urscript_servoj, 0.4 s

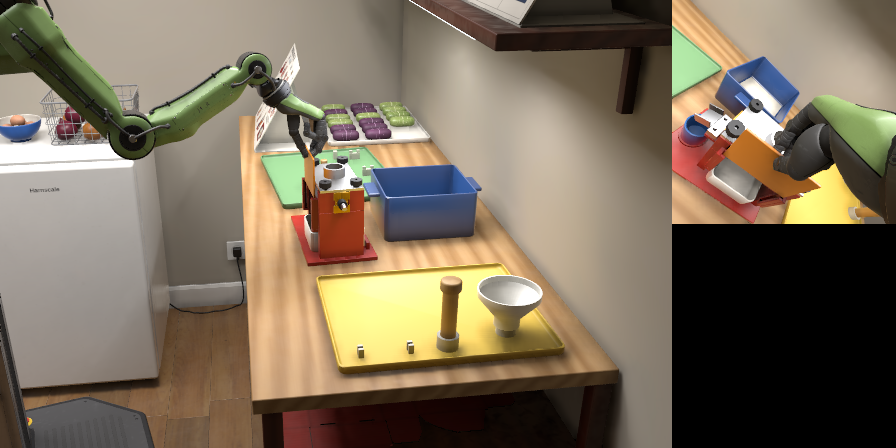R joints 32 9 88 -80 3, 643 -249 234, 3 -11 -99, 99 -12 4, 0, tips 15 39 124, 24 53 125, 7 52 125, -10 43 55. Torso joints 898. Base. Camera 102 -1749 763, 34 85 -40, 93 -38 -1
servoj([0.5501, 0.1603, 1.5330, -1.4033, 0.0467])
rq_move(255)
set_thumb([0.015, 0.039, 0.124])
set_index([0.024, 0.053, 0.125])
set_middle([0.007, 0.052, 0.125])
set_ring([-0.010, 0.043, 0.055])
set_torso([0.898])
set_base([0.000, 0.000, 0.0000])

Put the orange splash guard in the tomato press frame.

servoj([0.5450, 0.1594, 1.5286, -1.3947, 0.0476])
set_thumb([0.015, 0.060, 0.115])
set_index([0.022, 0.045, 0.122])
set_middle([0.005, 0.040, 0.118])
set_ring([-0.010, 0.042, 0.056])
set_base([0.000, 0.000, 0.0002])
